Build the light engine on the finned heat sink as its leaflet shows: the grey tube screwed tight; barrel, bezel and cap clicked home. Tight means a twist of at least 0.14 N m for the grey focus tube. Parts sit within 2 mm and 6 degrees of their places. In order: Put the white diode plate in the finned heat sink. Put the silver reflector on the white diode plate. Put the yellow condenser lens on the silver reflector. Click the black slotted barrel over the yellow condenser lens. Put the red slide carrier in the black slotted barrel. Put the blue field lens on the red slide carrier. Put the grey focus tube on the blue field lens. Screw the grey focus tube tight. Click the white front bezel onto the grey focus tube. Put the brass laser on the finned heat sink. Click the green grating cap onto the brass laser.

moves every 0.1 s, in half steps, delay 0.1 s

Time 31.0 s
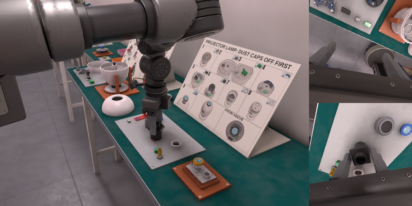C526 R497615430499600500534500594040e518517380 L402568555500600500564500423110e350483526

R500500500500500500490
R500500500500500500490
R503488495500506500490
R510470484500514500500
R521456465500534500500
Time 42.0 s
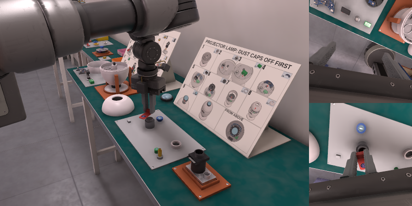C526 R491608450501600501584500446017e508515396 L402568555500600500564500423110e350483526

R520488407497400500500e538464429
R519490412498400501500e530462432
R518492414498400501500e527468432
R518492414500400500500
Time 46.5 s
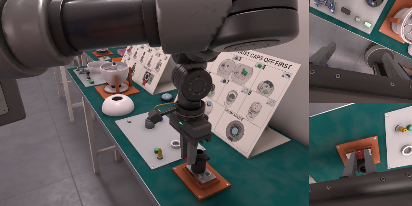C526 R518607381500600500454500589018e526508328 L402568555500600500564500423110e350483526

hold
R499490506
R497472515
R490464542
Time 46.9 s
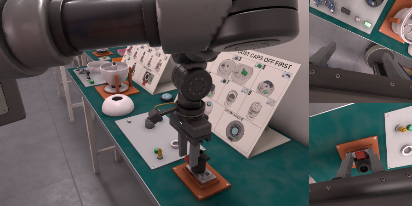C526 R518607381500600500454500589037e526508328 L402568555500600500564500423110e350483526

R483472575e500472580
R479486604
R475496622
R472506625
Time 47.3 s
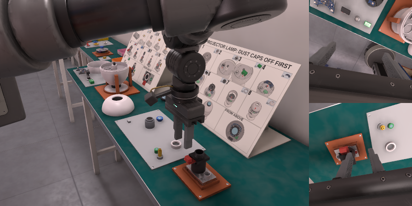C526 R515601395501600501454500589037e526503342 L402568554500600500564500423110e350483526

R472512625
R472514625500498500500
R473514627e462514623
R472518625e454516619
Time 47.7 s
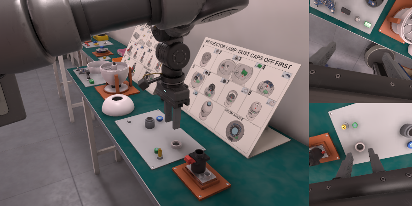C526 R509603420500600500453500588037e522506368 L403568555500600500564500423110e350483526

R474522624e448524614
R474526618e441532609
R478532607e438536599
R483538581e451536573
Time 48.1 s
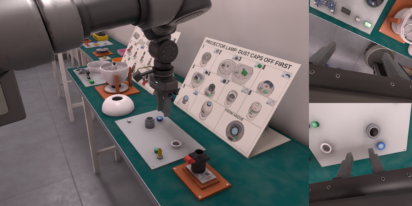C526 R503607446500600499453501588037e511510392 L402568555500600500564500423110e350483526

R490542549
R498532522
R502518506
hold
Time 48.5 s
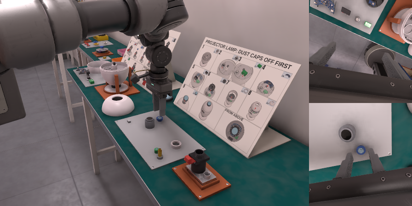C526 R500615458500600499453500588037e502517403 L402568555500600500564500423110e350483526

hold
hold
R500512500
R502524499
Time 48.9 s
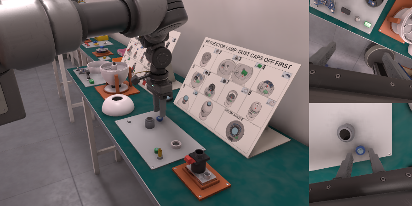C526 R500615458500600500453500588037e502518403 L402568555500600500564500423110e350483526

R502528499
R502522499
R499514498
R500504500500498500500
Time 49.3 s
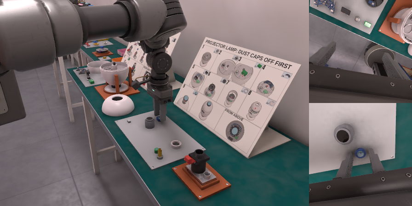C526 R500620458500600500453500588037e502521404 L403568555500600500564500423110e350483526

hold
R500498500
hold
R500500500500500500463
hold
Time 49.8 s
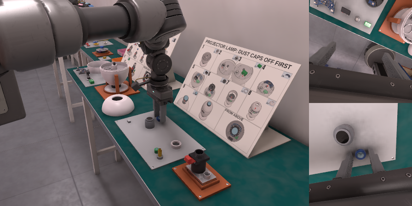C526 R500621458500600500452500588037e501522404 L402568555500600500564500423110e350483526

hold
hold
hold
hold
R502490493
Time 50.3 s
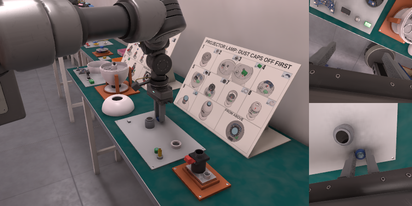C526 R500621458500600500452500588023e501522404 L402568555500600500564500423110e350483526

R505472483500498500500
R513458462500492500500
R522456431500486500500
R530456407501478502500
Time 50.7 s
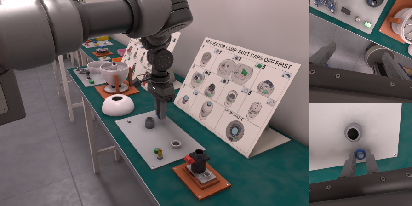C526 R502615453501600500449500586023e505518400 L402568555500600500564500423110e350483526

R536460392500468503500e554448405
R538464385498462501500
R537466383498460501500
R538466382500456500500
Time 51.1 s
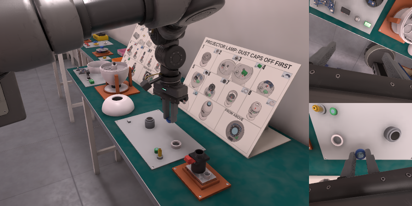C526 R510607431500600500431500572023e516507381 L403568555500600500564500423110e350483526

R539468379500456500500
R539470379498458501500
R538472382498460501500e516482382
R537476386497464500500e512496380
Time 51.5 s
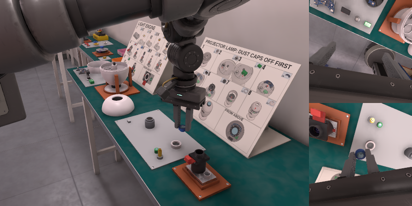C526 R518600407500600501412500548023e524500357 L402568555500600500564500423110e350483526

R534484396499470498500e503496392
R526496417500478500500e499506416
R518510442498486501500e502524439
R511516468e504528466
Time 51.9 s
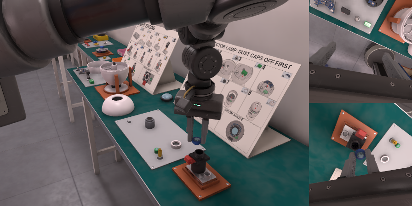C526 R524598387500600501405500530023e525500335 L402568555500600500564500423110e350483526

Re503518487
hold
hold
hold
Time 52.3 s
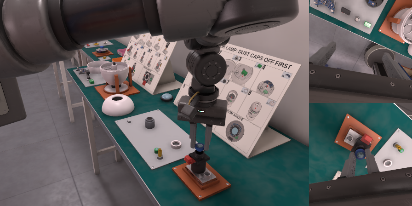C526 R526600385500600500404500529023e526504330 L403568555500600500564500423110e350483526

R499504498
R500508497
R502510499502500499500
R500508500
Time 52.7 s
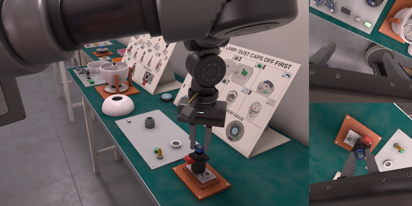C526 R526601385500600500404500529023e526504330 L403568555500600500564500423110e350483526

R498508501
R500508500
R500508500
R500506500
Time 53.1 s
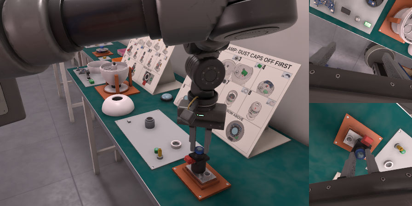C526 R526603385501600501404500529023e526505330 L402568555500600500564500423110e350483526

hold
hold
R500500500500500500524
hold
hold
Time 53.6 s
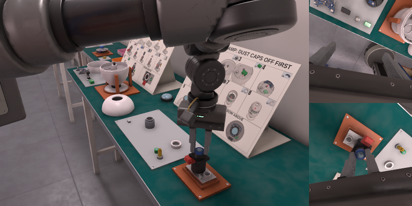C526 R526603385501600501404500529025e526506330 L402568555500600500564500423110e350483526

hold
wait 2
R498498501
R493484513
R484472531
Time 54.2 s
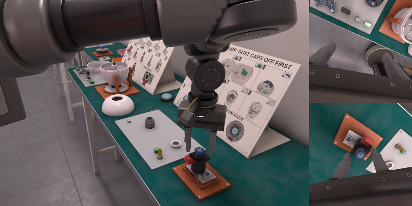C526 R526603385501600501404500529047e526506330 L402568555500600500564500423110e350483526

R466476563
R450488591e498484599
R442500610
R439506619
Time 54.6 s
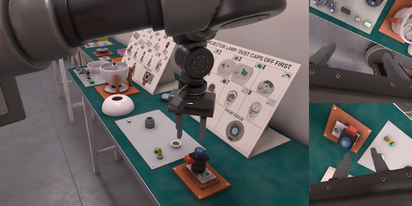C526 R519599396501600501404500529047e526503342 L402568554500600500564500423110e350483526

R437510620
R437512620500500500500
R437516620
R436520618e451518624
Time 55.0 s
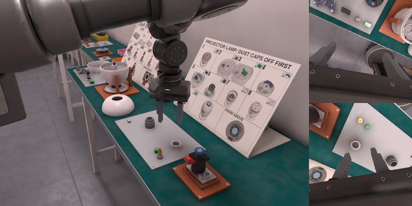C526 R506601421501600500404501529047e521504368 L403568555500600500564500423110e350483526

R442526610e448522611
R450534594e448526595
R465540564e461536567
R482540535e477534539
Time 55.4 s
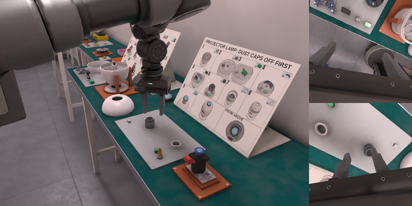C526 R494606443500600500404500529047e511509392 L402568555500600500564500423110e350483526

R496526514
hold
hold
hold
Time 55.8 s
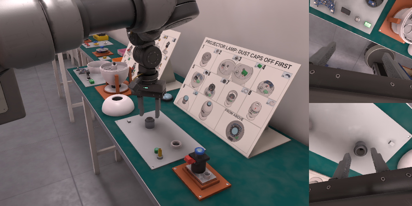C526 R491612448500600500404500529047e507513397 L403568555500600500564500423110e350482526

hold
R500510500
R500522500501498502500
R500530500
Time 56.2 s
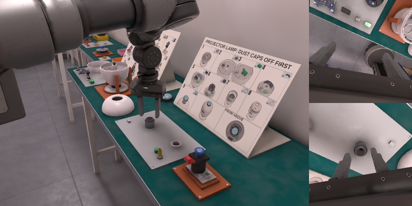C526 R491612448501600500404501529047e508514397 L402568555500600500564500423110e350482526

R502528499
R499524498
R499520498
R500510500
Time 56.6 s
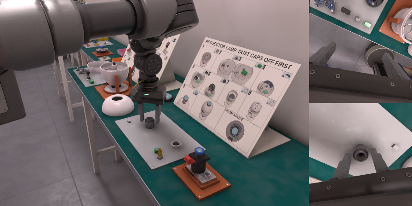C526 R491618448500600501404500528047e508518397 L402568555500600500564500423110e350482526

hold
hold
R500500500500500500460
R500500500500500500460
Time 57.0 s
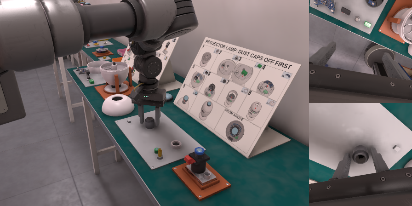C526 R491620448500600501404500528047e507519397 L402568555500600500564500423110e350482526

R500500500500500500460
R500500500500500500490
R500496497500500500490
R504476489500498500490
R512456477500492500500
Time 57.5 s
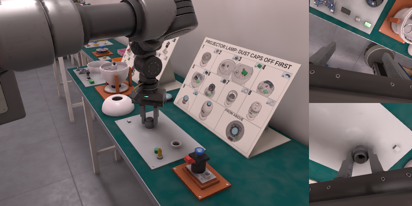C526 R491620448500600501404500528034e507519397 L402568555500600500564500423110e350482526

R527442447500478500500
R543442417498460501500
R554448395498444501500
R561454384498430501500
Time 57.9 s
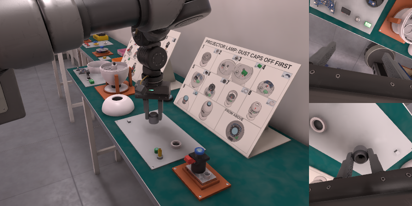C526 R497609438500600501401500513034e514510387 L402568555500600500564500423110e350483526

R561460381498420501500e534444383
R563462377498414501500
R562464379498414501500
R561466381500420500500e519486364
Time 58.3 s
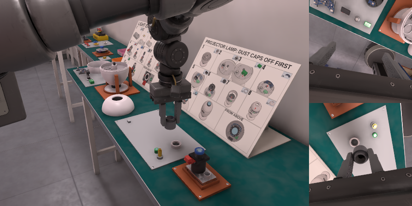C526 R510600414500600500409500459034e522499363 L403569555500600500564500423110e350483526

R560474383500430500500
R554484395500444500500e504506387
R541498423497462500500e502518419
R525512452497478500500
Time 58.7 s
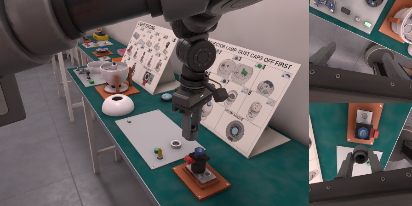C526 R522595391499600501439500421034e525497336 L403568555500600500564500423110e350483526

R512514477
hold
hold
hold
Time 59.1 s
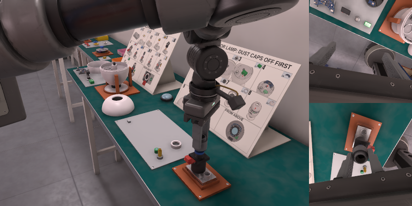C526 R526597385499600500447499415034e525500330 L403568555500600500564500423110e350483526

hold
R500504500502498499500
R498510501
R498514501
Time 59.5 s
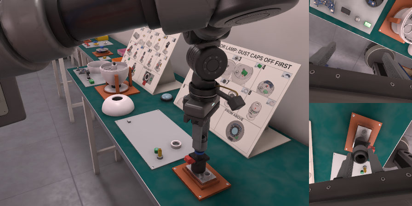C526 R526597385500600500448500415034e525501330 L402568555500600500564500423110e350483526

R500514500
R500512500
R499510498
R499508498
